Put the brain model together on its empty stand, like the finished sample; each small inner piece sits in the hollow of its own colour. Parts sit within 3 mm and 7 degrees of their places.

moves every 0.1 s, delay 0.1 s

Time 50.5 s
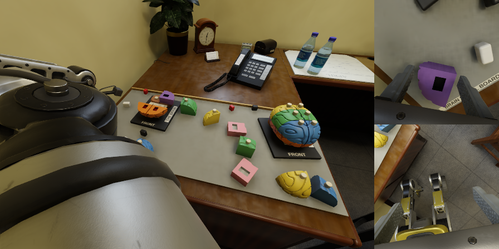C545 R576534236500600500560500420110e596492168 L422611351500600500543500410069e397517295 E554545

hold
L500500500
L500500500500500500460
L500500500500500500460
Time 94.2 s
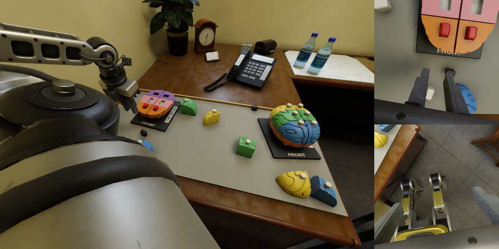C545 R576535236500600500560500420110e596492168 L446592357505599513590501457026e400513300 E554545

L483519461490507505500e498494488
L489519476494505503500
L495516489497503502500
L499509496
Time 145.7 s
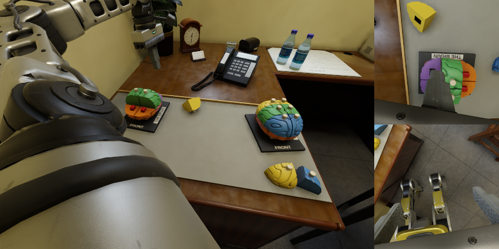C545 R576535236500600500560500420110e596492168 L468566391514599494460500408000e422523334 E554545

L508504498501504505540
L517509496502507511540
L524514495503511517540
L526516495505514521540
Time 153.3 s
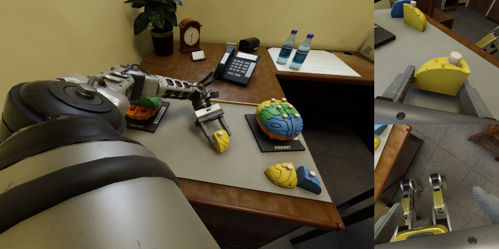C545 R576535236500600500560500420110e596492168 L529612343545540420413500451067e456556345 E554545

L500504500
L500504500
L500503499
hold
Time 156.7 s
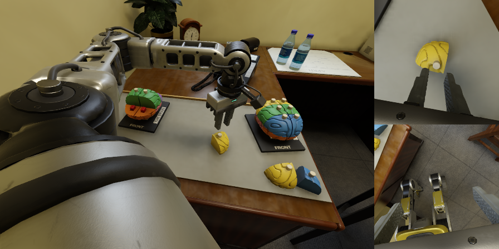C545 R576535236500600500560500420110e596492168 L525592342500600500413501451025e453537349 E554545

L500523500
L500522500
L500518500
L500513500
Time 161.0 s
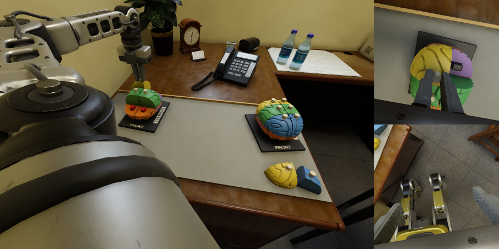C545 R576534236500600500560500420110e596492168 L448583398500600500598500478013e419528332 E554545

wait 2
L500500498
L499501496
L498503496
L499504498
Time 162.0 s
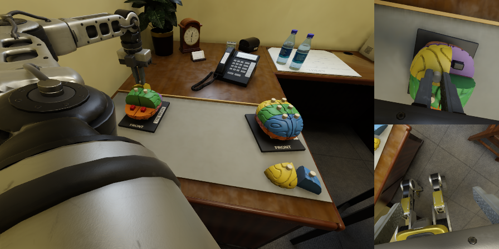C545 R576534236500600500560500420110e596492168 L448586396500600500598500478013e418527331 E554545

L500505500
L500504500
L500502500
hold
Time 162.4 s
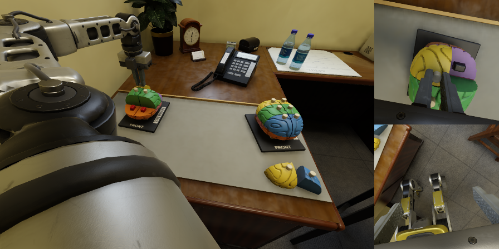C545 R576534236500600500560500420110e596492168 L448588396500600500598500478013e418527331 E554545

hold
L500501500500500500510
L500501500500500500509
hold
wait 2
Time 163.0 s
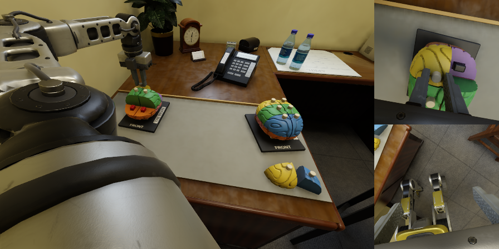C545 R576534236500600500560500420110e596492168 L448588396500600500598500478022e418527331 E554545

hold
L500488497500499500500
L500477490499498500500e493501495
L500476471498494500500e484500485
L500482451497489500500
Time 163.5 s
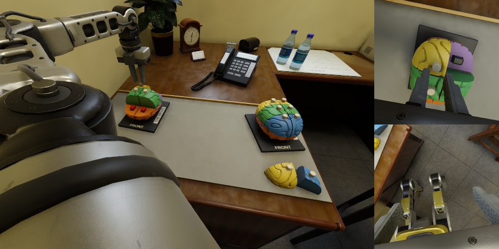C545 R576535236500600500560500420110e596492168 L448582393500600499598500481022e416528329 E554545

L499489439496486501500
L500494435495485500503
L501500433494485500500e477498464
L501505433494486500500e479501462
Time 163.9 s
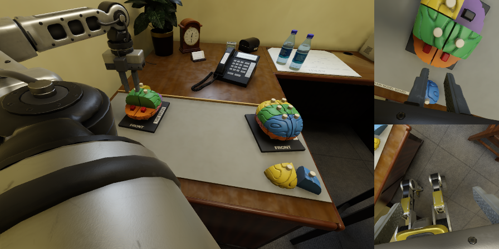C545 R576535236500600500560500420110e596492168 L448577366500600494600500502025e405525315 E554545

L501511435494486499500
L501516438495486499500
L501521447496488499500
L501524459496491499500e492500472
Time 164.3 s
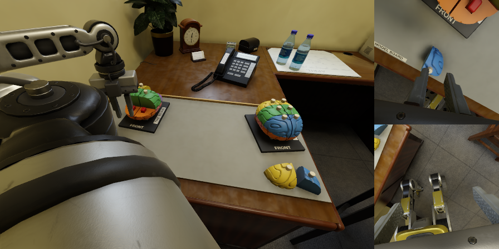C545 R576535236500600500560500420110e596492168 L449583339502599488598500522025e397525297 E554545

L500522476497495499500e497503486
L500517489498498499500
L500509496499499500500
L500503499
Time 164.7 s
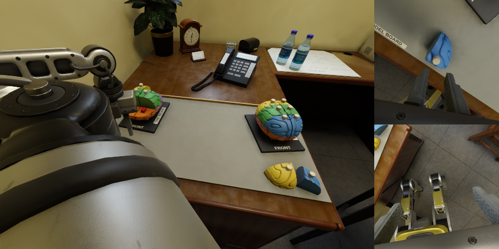C545 R576535236500600500560500420110e596492168 L450592329505599485596500529025e395525289 E554545

hold
hold
L499509500
L498518500
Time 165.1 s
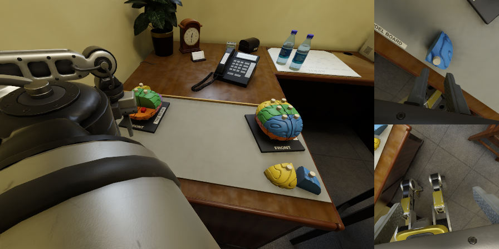C545 R576535236500600500560500420110e596492168 L450592330504599485596500529025e395525290 E554545

L498522500
L499522500e501505505
L500518500
L500513500
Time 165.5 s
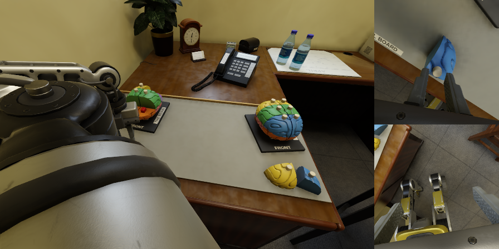C545 R576535236500600500560500420110e596492168 L449602329504599484596500529025e395526292 E554545

L500507500
hold
hold
L500500500501500500475
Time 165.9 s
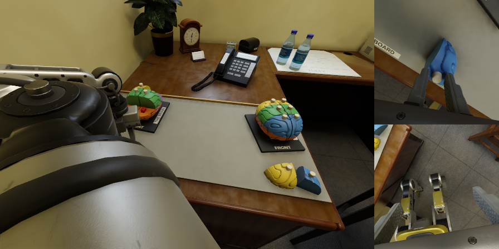C545 R576535236500600500560500420110e596492168 L449604329504599485596500529025e396526293 E554545

hold
L500500499
hold
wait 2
L500486501499502500500
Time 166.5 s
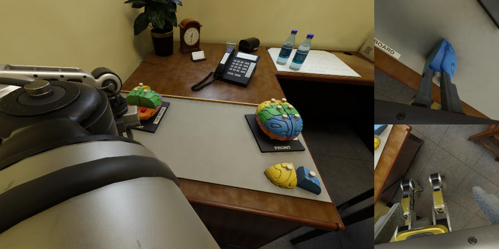C545 R576535236500600500560500420110e596492168 L449604329504599486596500529013e396526293 E554545

L500473503499506500500
L498469507500517500500e499498498
L497471512500527500500e502500507
L497476515500532500500e504499513
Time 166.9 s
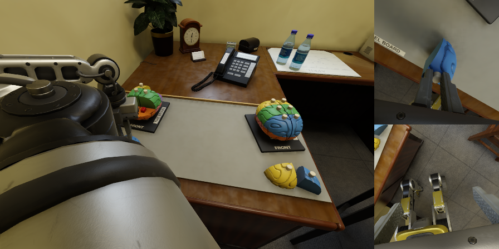C545 R576535236500600500560500420110e596492168 L449595331502599485599500516013e396524292 E554545

L497482515500534500500e503498512
L497487515500534500500e504500513
L497489515500534500500e504500512
L497491516500534500500e503501511
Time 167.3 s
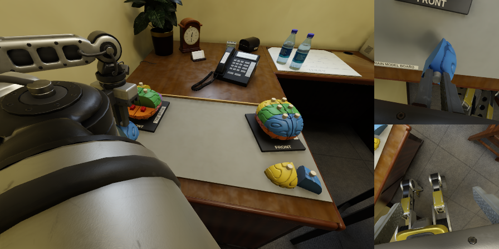C545 R576534236500600500560500420110e596492168 L447586337495599485594500467013e397524297 E554545

L497492516500534500500
L497493516500534500500
L497494515500534500500
L498494516501534500500e502502506
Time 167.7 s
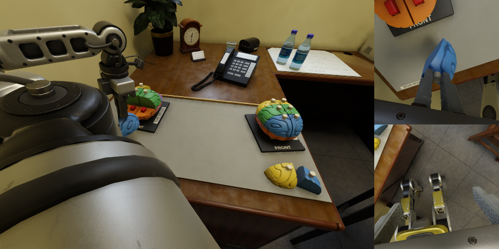C545 R576535236500600500560500420110e596492168 L446583344488599490565500424013e399524302 E554545

L498495516501534500500e502503505
L498496516500534500500e502500504
L498496516500534500500e502501504
L498496516500534500500e501502503
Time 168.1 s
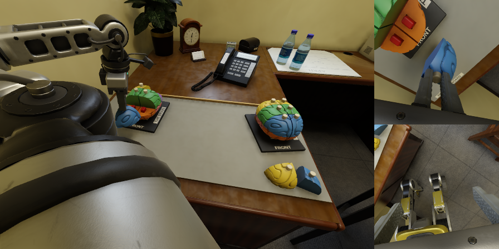C545 R576534236500600500560500420110e596492168 L445580351485599497519500402013e400524304 E554545

L498497516500534500500
L498499516500535500500
L499499516500535500500
L499499516500534500500e499502499
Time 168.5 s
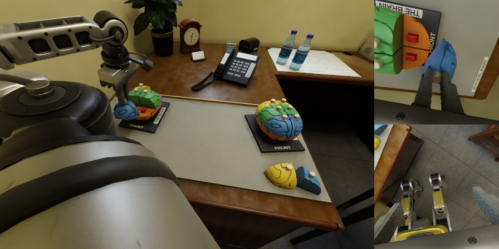C545 R576535236500600500560500420110e596492168 L444580358486599505467500406013e400525305 E554545

L499499516500534500500e500505501
L499500516500534500500
L499502516501534500500
L499504515500534500500
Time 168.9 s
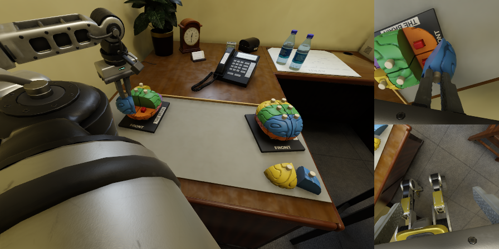C545 R576535236500600500560500420110e596492168 L443579366490599511424500435013e400526306 E554545

L499505514500533500500e501503502
L499507511500525500500
L499508507500516500500
L500506503500508500500
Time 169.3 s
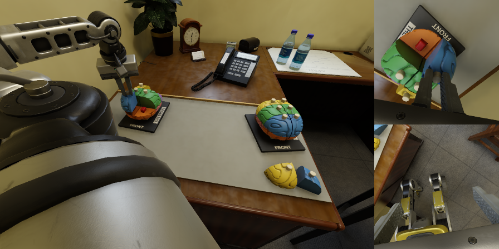C545 R576535236500600500560500420110e596492168 L443582372497599515403500476013e400526306 E554545

hold
hold
hold
L501500501
L501500503500501500500
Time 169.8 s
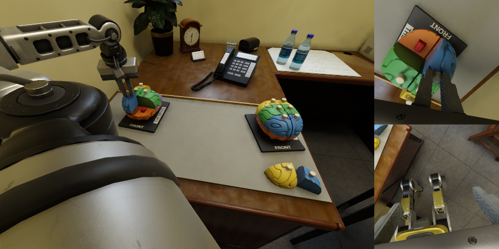C545 R576535236500600500560500420110e596492168 L443583372498599515402500483013e400526307 E554545

L501501504
L501503504
L501504502
L500505501501500501500
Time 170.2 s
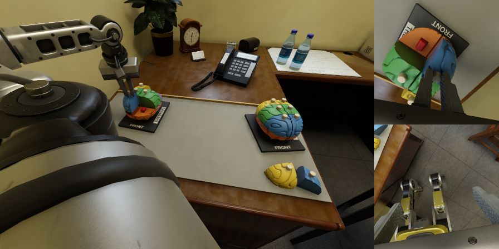C545 R576535236500600500560500420110e596492168 L443584374498599515401501483013e401526308 E554545

L500505500
L500505500500500500500
L500505500
L500505500
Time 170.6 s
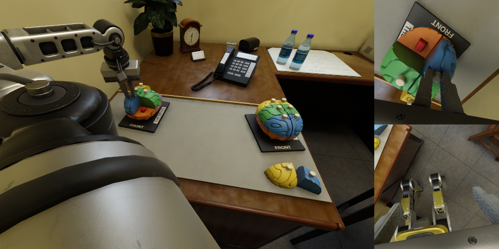C545 R576535236500600500560500420110e596492168 L443586374497599515401500484013e401526308 E554545

L500504500
hold
hold
L500501500500500500510
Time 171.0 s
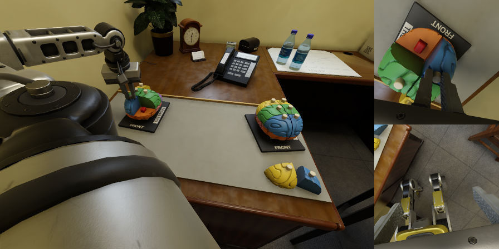C545 R576535236500600500560500420110e596492168 L443588374498599515401500484013e401526309 E554545

L500501500500500500509
hold
hold
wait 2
L502488499
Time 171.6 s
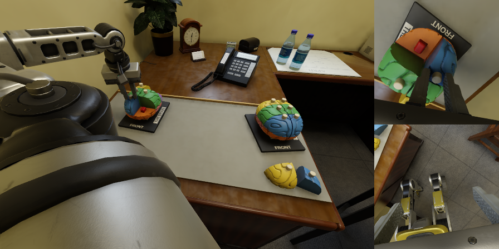C545 R576535236500600500560500420110e596492168 L443588374498599515401500484022e401526309 E554545

L507477496500498500500e500501500
L522475488499493500500e503502506
L539478481498489500500e509502517
L550483476498487500500e514501524
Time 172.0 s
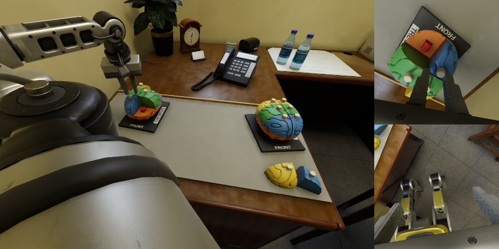C545 R576534236500600500560500420110e596492168 L448580372497599515402500479022e402526310 E554545

L554487473499486499503e520500529
L555492471498485499500e523504532
L556494472498484499500
L556496473498484499500
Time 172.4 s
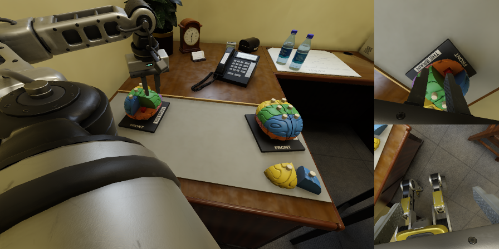C545 R576535236500600500560500420110e596492168 L471574361495599512409500459025e410527322 E554545

L555497472498485499500
L555498472498485498500
L556500472498484498500
L556501472498484499500
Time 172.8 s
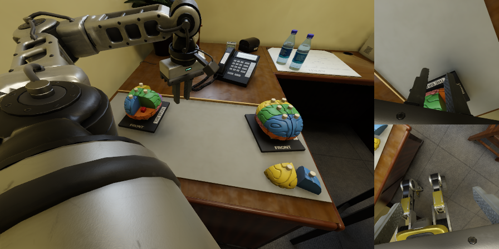C545 R576535236500600500560500420110e596492168 L496573349494599508421500439025e428529339 E554545

L556501472498484499500e561504522
L556502472499484498500e562503515
L556503472499485498500e562504509
L556505472499485498500e560503504
